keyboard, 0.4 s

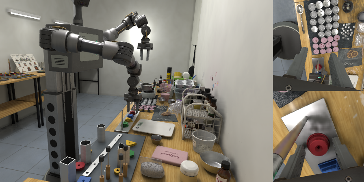R -11 425 1169, 0 100 0, 93 0 -37, 52. L 66 91 1444, 0 100 0, 87 0 -49, 40. Base. Camera 461, 1 24 97, 100 -4 0

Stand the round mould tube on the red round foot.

R> a2 r69 s5
